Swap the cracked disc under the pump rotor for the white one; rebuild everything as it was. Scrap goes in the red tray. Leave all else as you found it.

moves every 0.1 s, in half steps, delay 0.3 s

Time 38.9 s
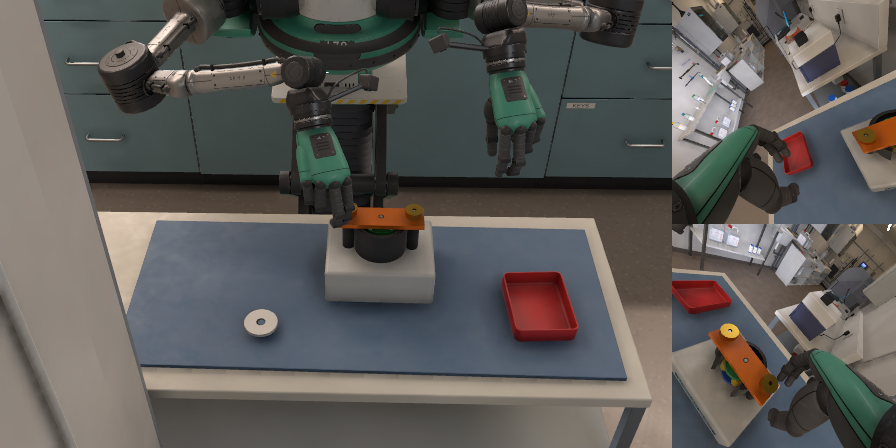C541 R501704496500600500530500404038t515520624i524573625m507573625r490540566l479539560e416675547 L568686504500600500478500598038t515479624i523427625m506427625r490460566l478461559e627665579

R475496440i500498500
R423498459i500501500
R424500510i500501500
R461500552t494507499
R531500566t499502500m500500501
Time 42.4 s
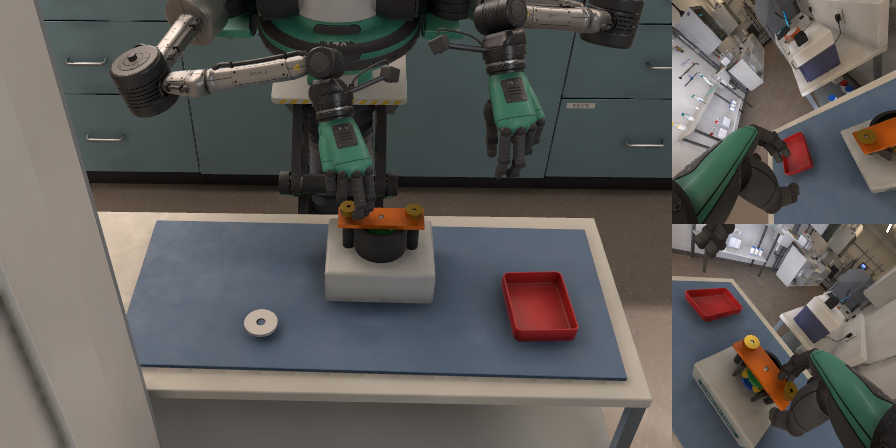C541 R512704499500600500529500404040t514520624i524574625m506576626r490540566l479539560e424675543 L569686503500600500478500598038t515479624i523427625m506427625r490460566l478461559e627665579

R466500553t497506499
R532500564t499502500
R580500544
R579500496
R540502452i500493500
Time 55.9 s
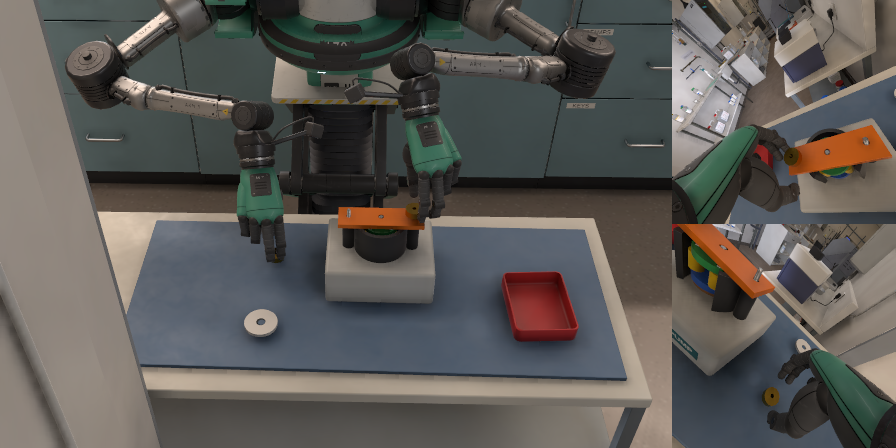C541 R475731504500600501513500401046t515516625i524577625m507578626r490541566l479539559e395685567 L540704498500600500469500595040t515479625i524423626m507425626r490460567l478461559e609674555

L441498538e473498479
L499500565m500499500
L562500560
L584500519
L563502469m498513498
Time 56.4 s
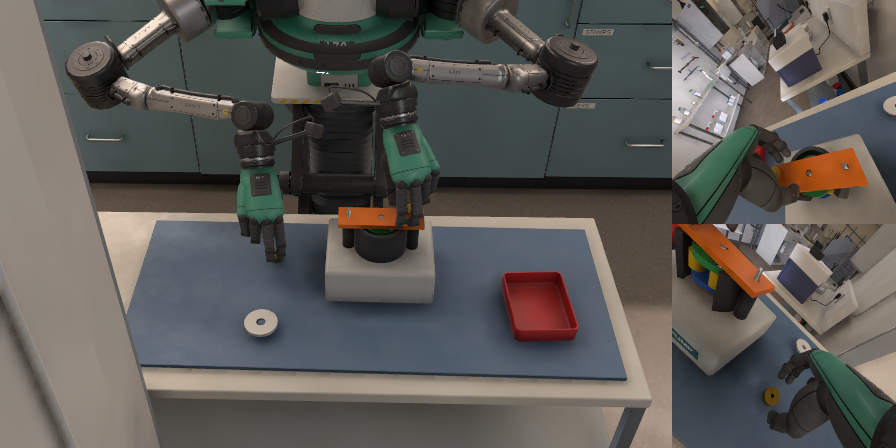C541 R475732504500600501513501401046t515516625i524577625m507578626r490541566l479539559e395685567 L529703496500600500469500595038t515480625i524427626m506427625r490460567l478461559e600674548

L507500440i497509499m500504499
L442498442m500501500e441498452
L420500482i500500499m500499500e440498453
L440498537i501499500e470502479
L499500565e516504512
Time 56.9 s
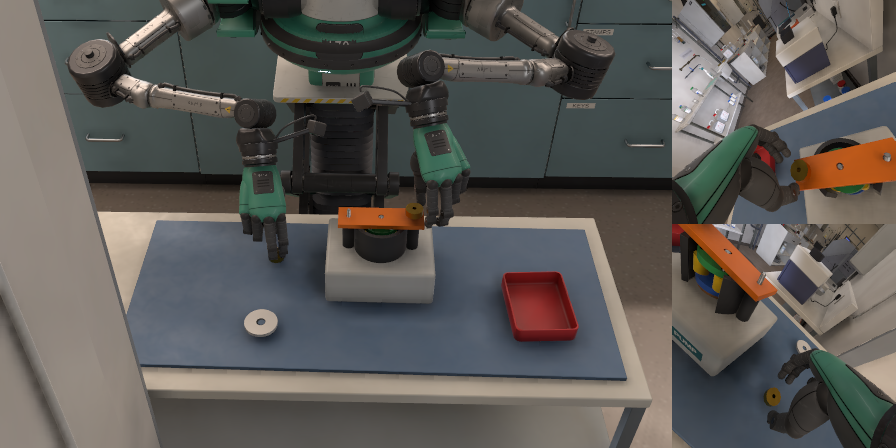C541 R476731505500600500513500401046t515516625i524577625m507578626r490541566l479539559e396685567 L540703492500600501469499595038t514480625i523427625m506428625r490460567l478461559e608674554

L562498560e563498547
L584500519
L563502469i498504500m498513498
L504500440i497510499m500504499
L441500443i499503500m500501500
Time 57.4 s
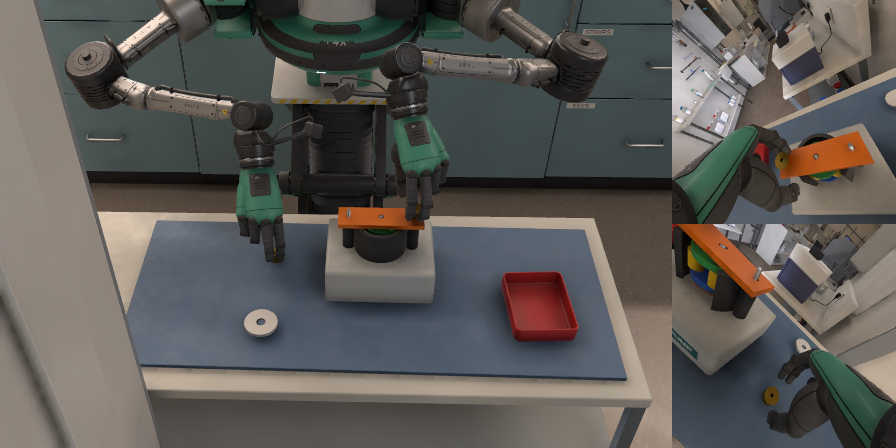C541 R475732504500600501513501401046t515516625i524577625m507578626r490541566l479539559e395685567 L536703499500600499470501595046t515480625i527418626m507420626r490460567l478461559e606674552

L420500482i500501500m500499501
L443498537i500499500
L499498565m500499500e520498514
L562498560i500499500e565494548
L584500519e566494552
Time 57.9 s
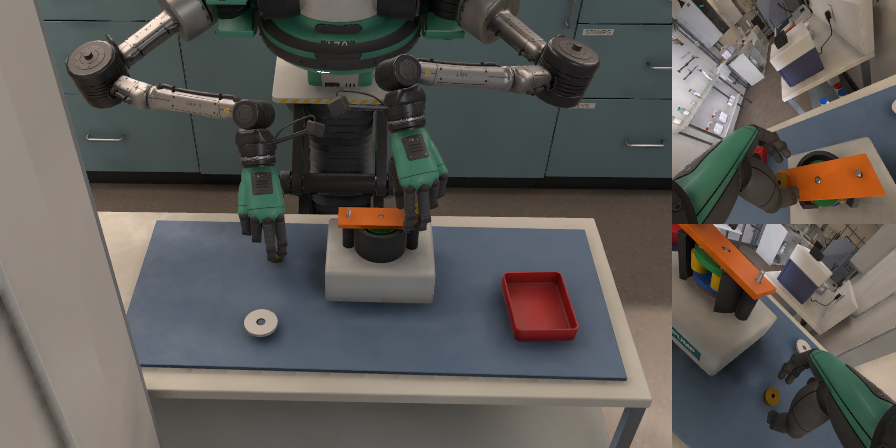C541 R475731504500600500513500401046t515516625i524577625m507578626r490541566l479539559e396685567 L531703492500600501469499595039t514481625i524428625m506427625r490460567l478461559e601675549

L563504469m498512498e533496526
L504500440i498509499
L442498442i500502500m500501500
L420500482
L440498537m500499500
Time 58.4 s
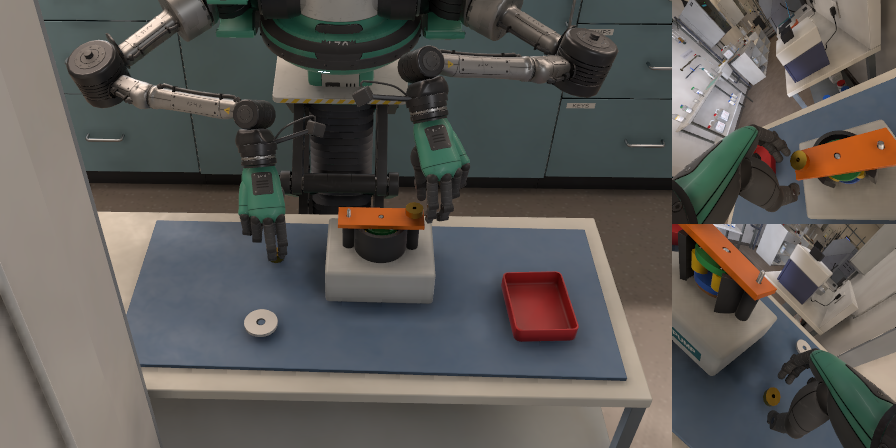C541 R476731505500600500513500401046t515516625i524577625m507578626r490541566l479539559e395685567 L542703495500600500469500595038t515479625i524426625m506427625r490460567l478461559e610674555

L499498565
L562498560
L584500519e568492554
L563502469m498512498e535490528
L504500440i498509499e484496485
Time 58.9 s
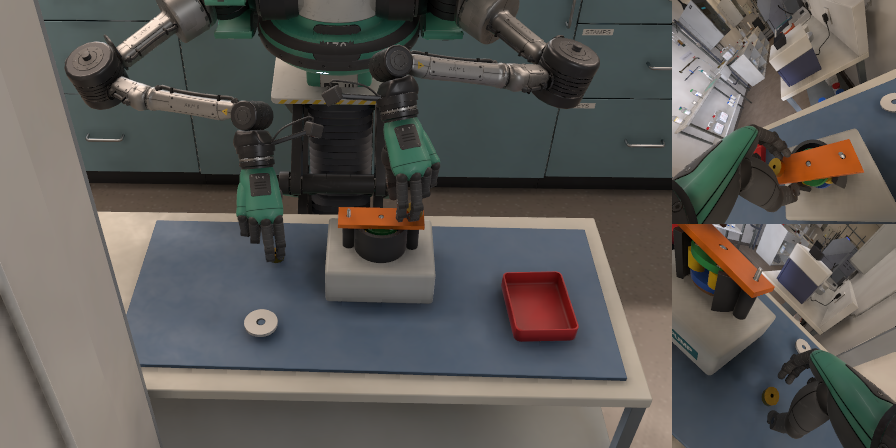C541 R475731504500600501513501401046t515516625i524577625m507578626r490541566l479539559e395686567 L531703498500600499470501595043t515480625i524427626m508417627r490460567l478461559e601675549

L441500443i499502500m500501500e440502450
L419500480e437502453
L443498537i500499500
L500498566m500499500
L564498561
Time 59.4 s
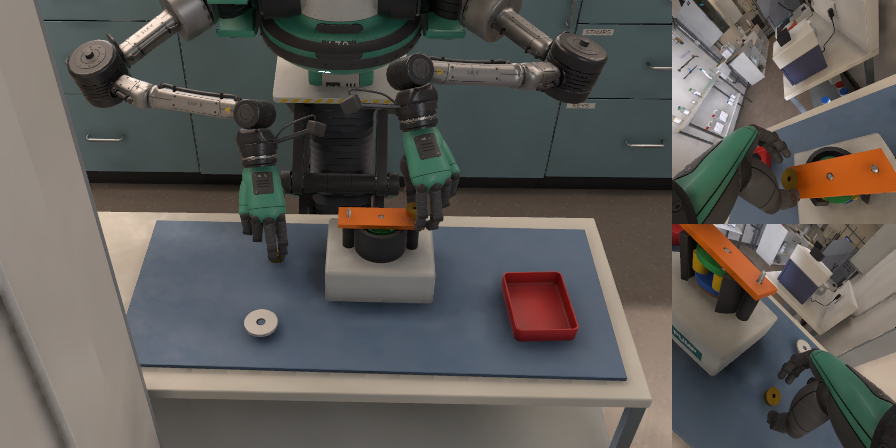C541 R476731505500600500513500401046t515516625i524577625m507578626r490541566l479539559e396686567 L534703490500600501470499595042t514484625i523428626m506427625r490460567l478461559e604674551

L584502519
L560504469m499511498
L502500438i499508499m500503500
L439498442i500502500e440496450
L434502476m500499500
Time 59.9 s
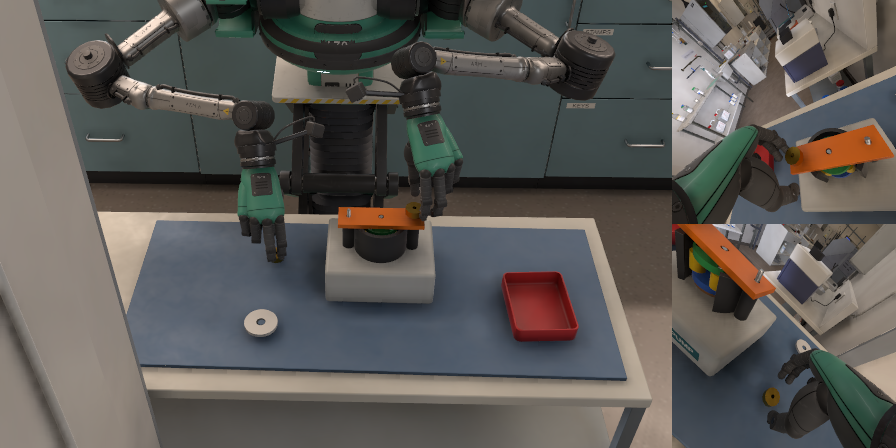C541 R476731504500600500513500401046t515516625i524577625m507578626r490541566l479539559e395685567 L540703499500600500469500595040t515479625i524424626m506425625r490460567l478461559e609675555

L483502517i500499500
L522504538
L522500526
hold
hold
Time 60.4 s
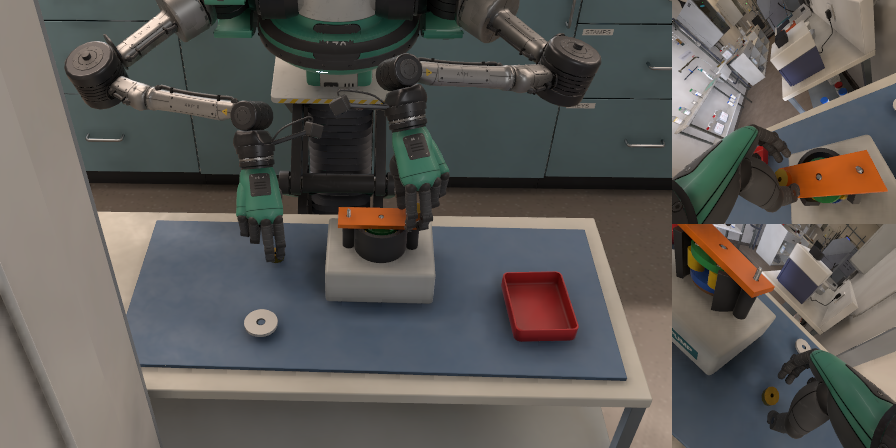C541 R475731504500600501513501401046t515516625i524577625m507578626r490541566l479539559e395685567 L534704493501600500469500595038t515480625i524427625m506427625r490460567l478461559e602675550

hold
hold
hold
L501498501
hold
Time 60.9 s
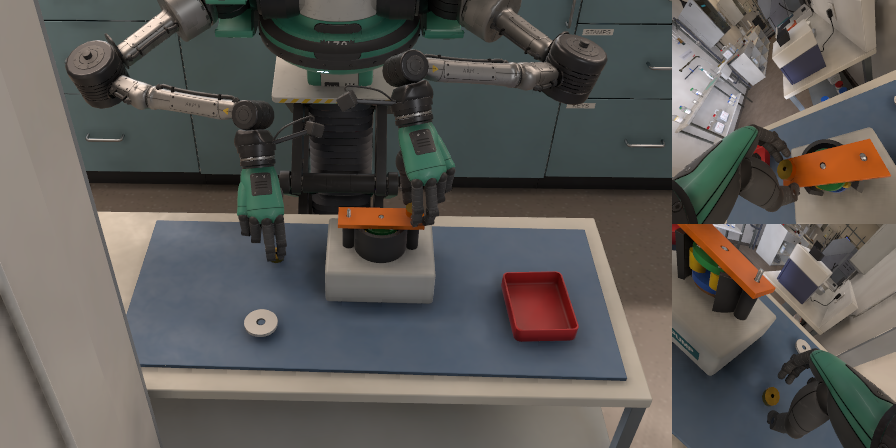C541 R475731504500600500513500401046t515516625i524577625m507578626r490541566l479539559e395685567 L535704495500600500469500595038t515479625i524427625m506426625r490460567l478461559e605675552

L500498500
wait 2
Lt500497500i500502500m500502500
Lt500491500i500508500m500508500
Lt500489500i500511500m500511500
Lt500496499i500501500m500501500r500500499
Lt500493498i500502499m500502499r500500498l501500499
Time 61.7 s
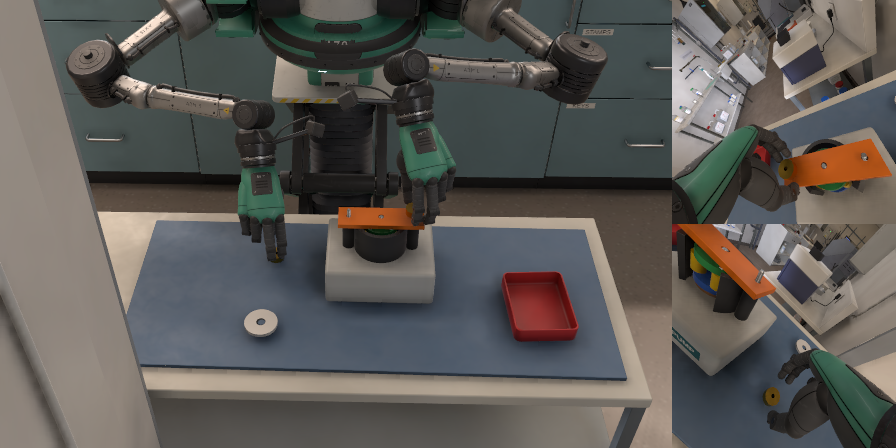C541 R475731504500600500513500401046t515516625i524577625m507578626r490541566l479539559e395685567 L536703495500600500469500595035t515478625i524428625m506428625r490460567l478461559e605675552

Lt501487496i499504498m500504498r500500497l501500497
Lt501486496i499507498m500506498r500500497
Lm500506498r500500497l501500497
Lr500500497
Lr500500497l501499498
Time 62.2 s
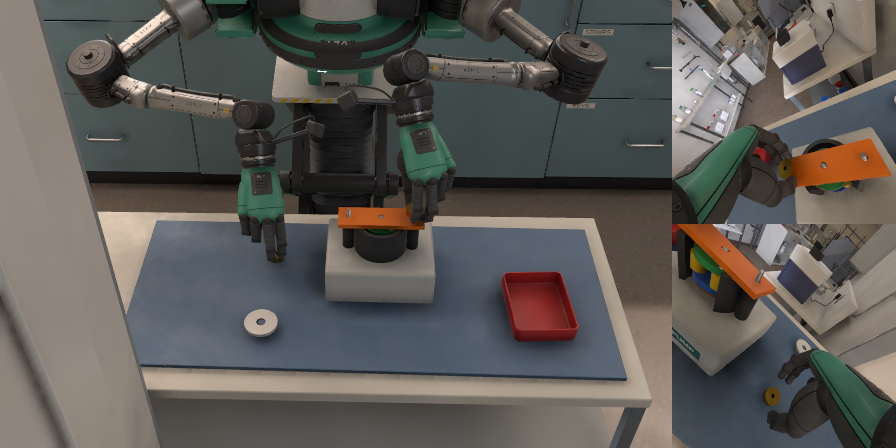C541 R475731504500600500513500401046t515516625i524577625m507578626r490541566l479539559e395685567 L536704495500600500469500595022t516470624i524434625m506433625r490460564l479461557e605675552

L500494500r500500497l500500498
L500492500l500500498
L501490499r500499497l500499498
L500488500
L500486500
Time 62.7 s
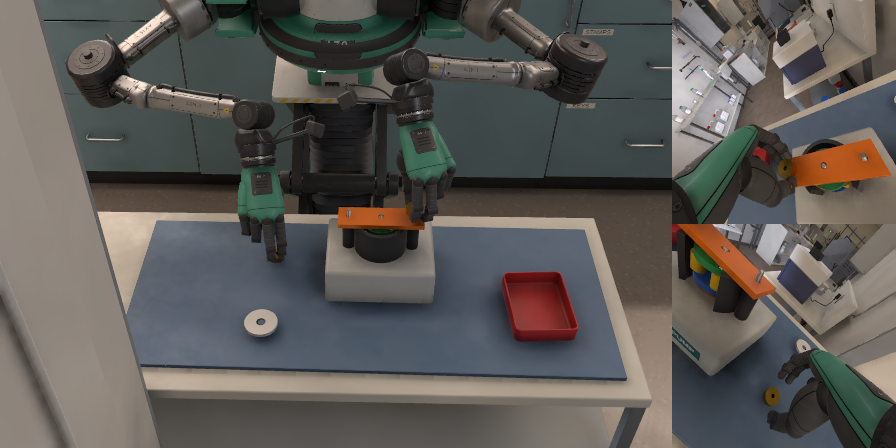C541 R475731504500600500513500401046t515516625i524577625m507578626r490541566l479539559e395685567 L536703495500600500469500595021t516470624i524434625m506434625r490460560l479461554e605675552

L500486500r499499498l500499499
L500486500
L500490500
L501494501t500488497r500498499
hold
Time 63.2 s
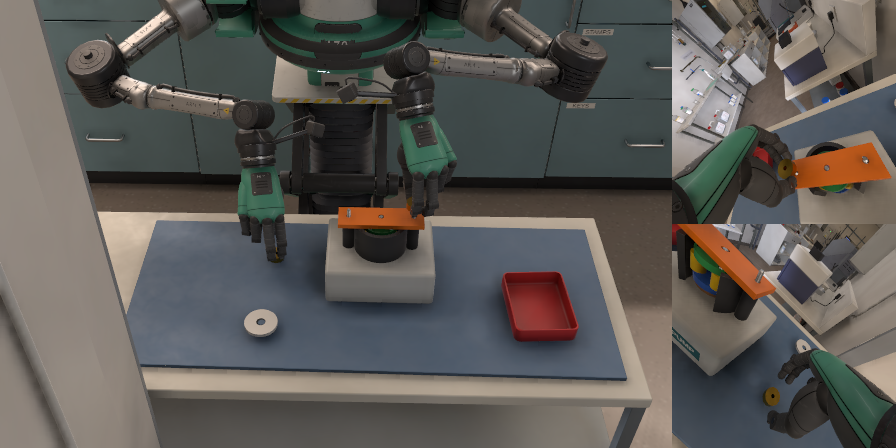C541 R475731504500600500513500401046t515516625i524577625m507578626r490541566l479539559e395685567 L536700495500600500469500595021t516470624i524434625m506434625r490459557l479459551e604674551

hold
R500486500500502500500 L508490486500508500500
R500468500499506499500 L519482468500516500500
R501440499497506500500 L534482444499518501500
R503418500499506501500e504468482 L546488423499518501500
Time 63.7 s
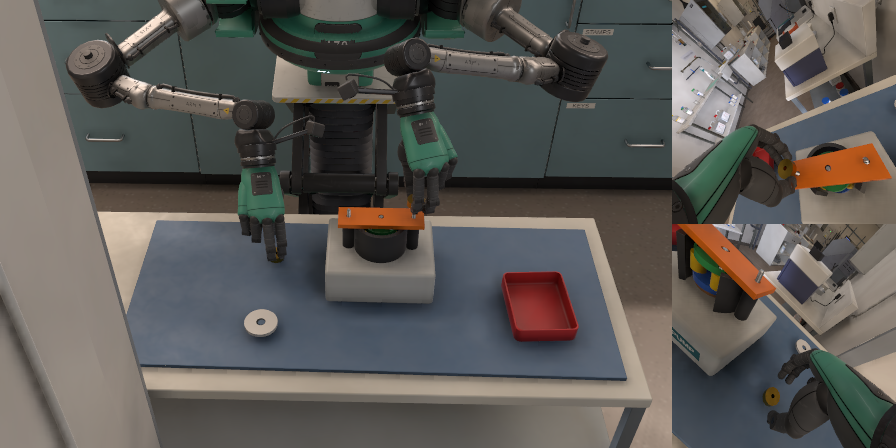C541 R475731504500600501512501401046t515516625i524577625m507578626r490541566l479539559e395685567 L536699495500600500470500595021t515470624i524434625m506434625r490457556l479459551e604673551

R508402497499506501500e511462471 L555494411500520500500
R520396494500506500500e523464461 L556500410500520500500e504492504
R542404491500506500500e546468447 L555512411499518501500
R563416486499506501500e567468436 L552526414497518500500
R584442481499506501500e585476432 L545554427497520500500
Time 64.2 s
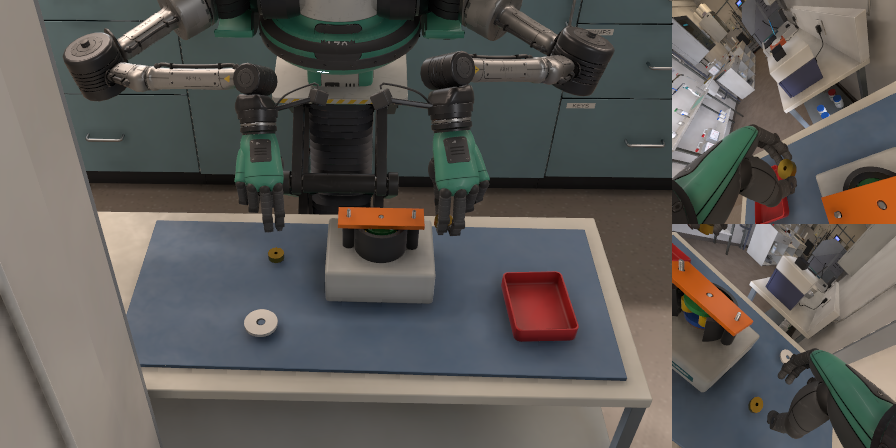C541 R477712504500600499507499400046t515516625i524577625m507578626r490541566l479539559e396679563 L547696477500600501487499599021t515470624i524434625m506434625r490457556l479459551e607672553

R599464478499506501500e595480436 L537574441497520500500
R604486478499506501500e601486444 L526594461499518501500
R607496478497508500500e602488454 L514600477499518501500
R606508479496508499500 L505604491499518499500
R600516480496506499500 L501604499499518499500
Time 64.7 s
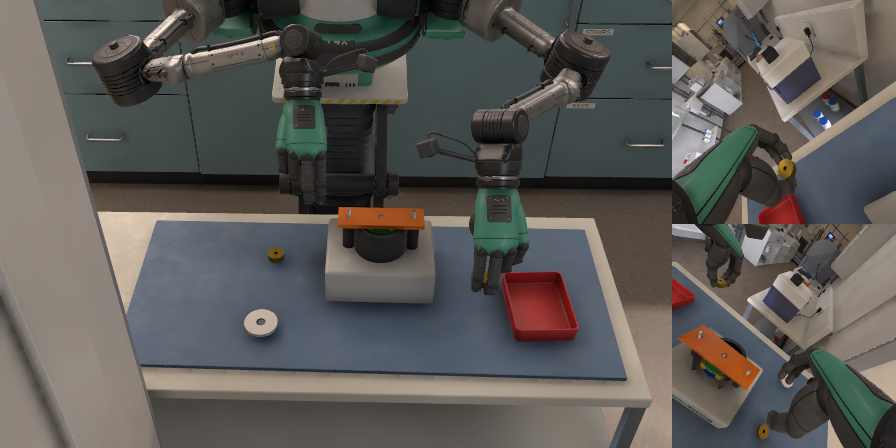C541 R497695499500600498501498400046t515516625i524577625m507578626r490541566l479539559e415672548 L559708458500600500504500600021t515470624i524434625m506434625r490457556l479459551e606674552

R570520484499504499500 L499590501499516501500
R538522492499502499500 L500572503499512501500
R511516497 L499542501
R501508501 L496518502
R499502501 L497502500
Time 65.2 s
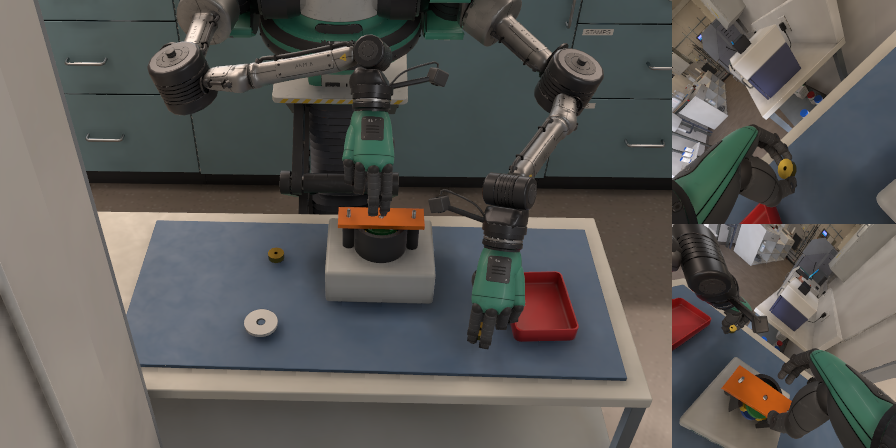C541 R520699494500600498496498400046t515516625i524577625m507578626r490541566l479539559e440671539 L560734456500600500519500598021t515470624i524434625m506434625r490457556l479459551e605683554

hold
R500500500 L501500501
hold
hold
hold
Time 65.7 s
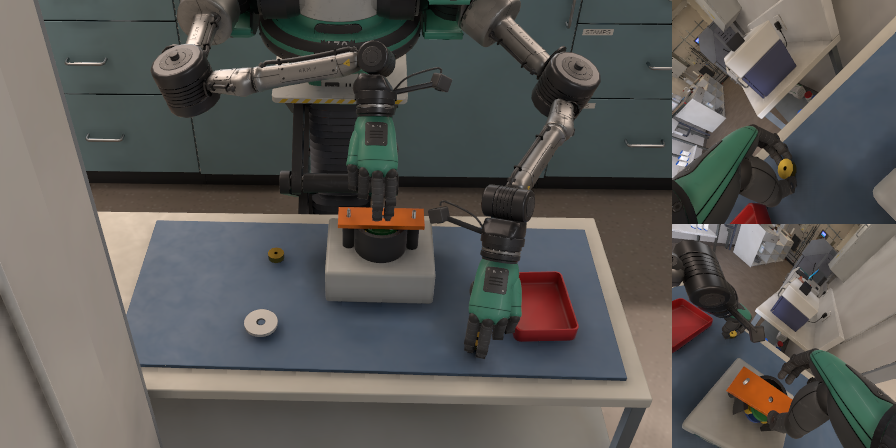C541 R521700494500600497496497400046t515516625i524577625m507578626r490541566l479539559e441672539 L560738456500600500521500598021t515470624i524434625m506434625r490457556l479459551e605686555

hold
R499498501
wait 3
R501510501 Lt501494499i500503500m500503499
R500520503 Lt499500500i500501500m500501500
R500524503 Lt500501500i500499500m500499500
R499522501 Lt500501500i500498500m500498500
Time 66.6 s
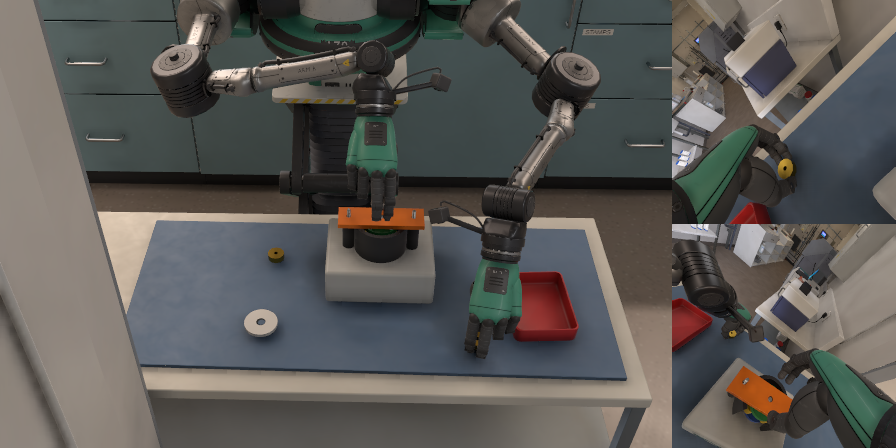C541 R521700494500600497496497400046t515516625i524577625m507578626r490541566l479539559e441672539 L560738456500600500521500598021t515470624i524434625m506434625r490457556l479459551e605686555

R500522500 L500490500t500501500i500497500m500497500
R500520500 L500480500t500502500i500497500m500497500
R500512500 L500474500t500510500i500491500m500492500r500502504l500500502
L499474501t500515500i500486500m500487500r500501503l500501503
L499476501t500515500i500486500m500487500r500502507l501502504
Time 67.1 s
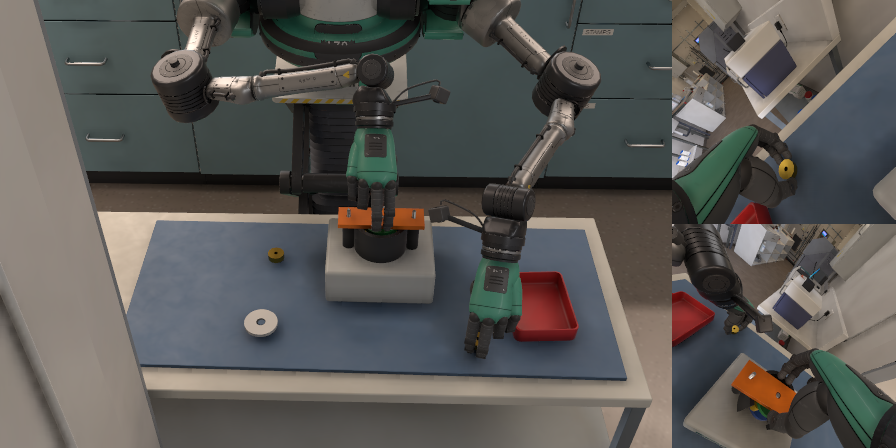C541 R521707495500600497496497400046t515516625i524577625m507578626r490541566l479539559e440675540 L560737456500600500521500598026t515472624i524431625m506431625r490457556l479459551e605686555

L500478500t500510500i500493500m500492500r500500504l500502505
L500486500r500500504l500500503
Lr500500502l500500503
Lr500500502
hold
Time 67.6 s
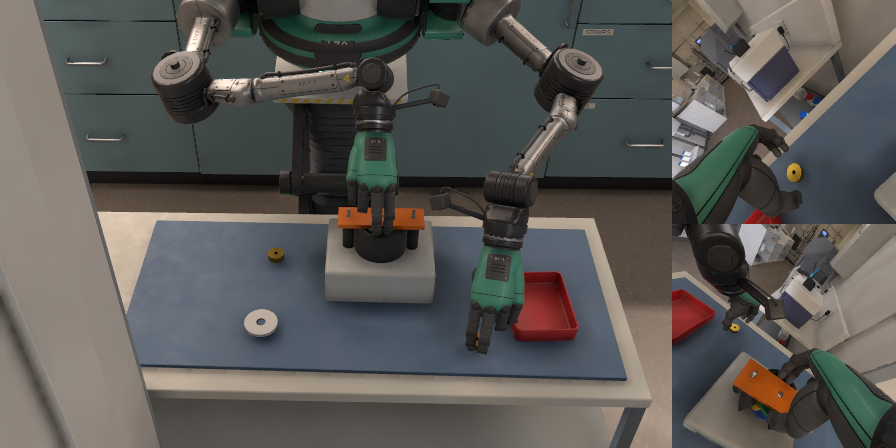C541 R521708495500600497496497400046t515516625i524577625m507578626r490541566l479539559e440676540 L560731456500600500521500598059t515489625i524416625m506416625r490459563l478461557e606684555

Rt500503500i500497500m500496500 Lt500502500i500497500m500498500r500501501l501500501
Rt500506500i500495500m500494500 Lt500508500i500492500m500492500r500501501
Rm500494500 Lt500513500i500487500m500487500
Rt500502499i499500500m500499499 Lt500516499i500486500m500484500r500500501
Rt501507499i499498500m500497499r500500499l500500499
Rt501513498i499495499m499495498r500500497l501500497 Li500495500
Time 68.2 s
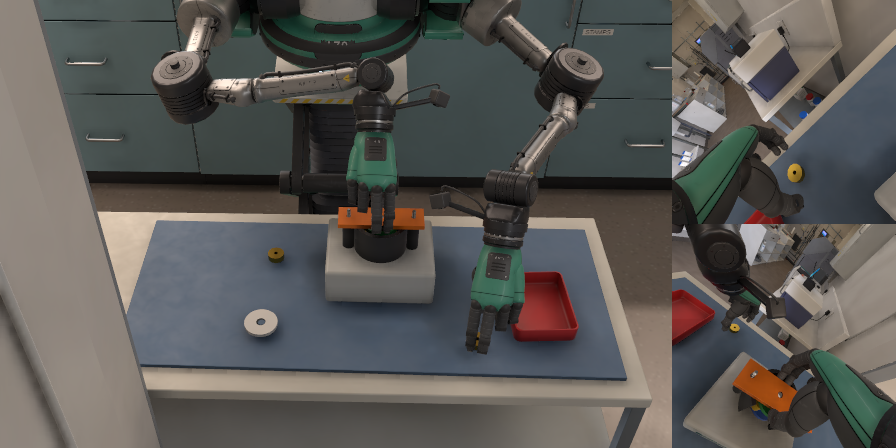C541 R521708495500600497496497400042t515518625i524574625m507574626r490541566l479539559e440676540 L560730456500600500521500598070t515495625i524411625m506411625r490460565l479461559e606683555

Rt501515497i500493499m499493498 Lt500502500i500497500
Rm500492498r500500497l501501497
Rt501515497i500492499r500500497l500500498
Rl500500498
Rm499492498r499500497l500500498 L501496501500502500500
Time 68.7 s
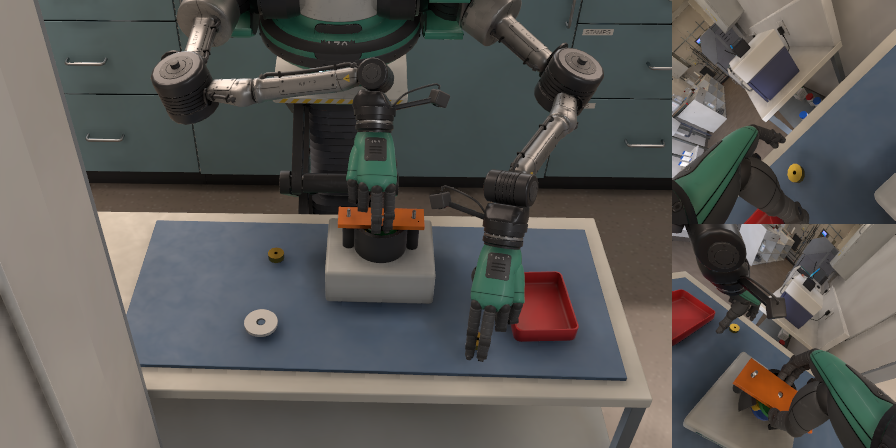C541 R521708495500600497496497400040t515520624i524574625m506574625r490541563l479539557e440676540 L560730456500600500521500598096t515510624i524397625m506397625r490460566l479461559e606683555

L500484500500510500500
R500496500r500501497l500501498 L500468500500518500500
R500492500e499490499 L501442499500524500500e504474496
R499488501 L501418501500524500500
R499478501m500492498r500501499l500501498 L494402506500524500500
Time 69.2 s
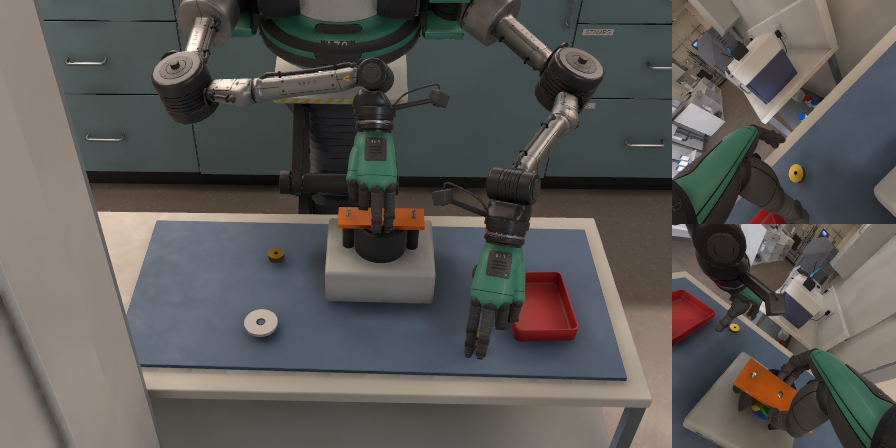C541 R521708495500600497496497400039t515520624i524574626m506574625r490540559l479540554e440676540 L560728456500600500525500597096t515510624i524396625m506397625r490460566l479461559e606683555

R499468501 L485402516500526500500
R500460500 L472408529500526500500
R497458500r499501499 L461420543501524499500
R475456506 L447440558503524500500
R447456512 L436458566501524501500e510486507
